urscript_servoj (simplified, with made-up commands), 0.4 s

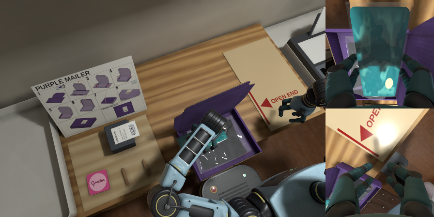R joints 144 55 -115 130 -55 86 33, 326 -164 158, 1 4 -100, -82 -57 -3, 30, tips 19 -23 131, 19 23 131, -19 23 131, -19 -23 131. L joints 118 61 -102 124 -72 94 64, 379 210 110, 0 2 -100, 100 3 0, 92, tips 19 53 132, 19 -55 132, -19 -55 132, -19 53 132. Torso joints 548. Base. Camera 227 455 1030, 35 -14 -93, -38 -92 0
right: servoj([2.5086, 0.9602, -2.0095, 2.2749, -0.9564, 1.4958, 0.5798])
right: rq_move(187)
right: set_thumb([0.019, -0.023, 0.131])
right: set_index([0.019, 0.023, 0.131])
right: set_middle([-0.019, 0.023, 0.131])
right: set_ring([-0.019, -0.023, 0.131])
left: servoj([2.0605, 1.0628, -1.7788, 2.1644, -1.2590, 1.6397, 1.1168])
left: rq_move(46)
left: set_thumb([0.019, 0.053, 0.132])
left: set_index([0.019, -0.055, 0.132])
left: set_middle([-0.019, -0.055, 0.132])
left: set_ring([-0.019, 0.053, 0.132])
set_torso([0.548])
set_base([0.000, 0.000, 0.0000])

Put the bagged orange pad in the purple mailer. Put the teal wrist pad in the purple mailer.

right: servoj([2.5227, 0.9551, -2.0186, 2.2648, -0.9482, 1.5333, 0.6200])
left: servoj([2.0664, 0.8926, -1.7844, 2.1263, -1.2197, 1.5655, 1.2299])
left: rq_move(80)
left: set_thumb([0.019, 0.034, 0.133])
left: set_index([0.019, -0.023, 0.132])
left: set_middle([-0.019, -0.023, 0.132])
left: set_ring([-0.019, 0.022, 0.131])
set_base([0.000, 0.000, 0.0002])
